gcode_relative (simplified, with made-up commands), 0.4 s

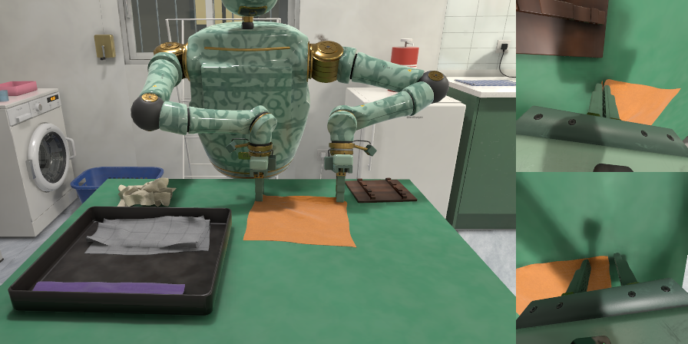R 309 50 13, 0 -1 -100, -100 0 0, 43. L 340 275 20, 28 0 -96, 96 0 28, 2. Base. Camera 1358 122 479, -93 -7 -36, -7 100 -1

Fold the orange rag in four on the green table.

T1 G91 G1 X3.6 Y1.9 Z-0.8 A0.0 B-0.1 C0.2 S34.0
T2 G91 G1 X0.0 Y0.0 Z0.0 A0.0 B0.0 C0.0 S0.0
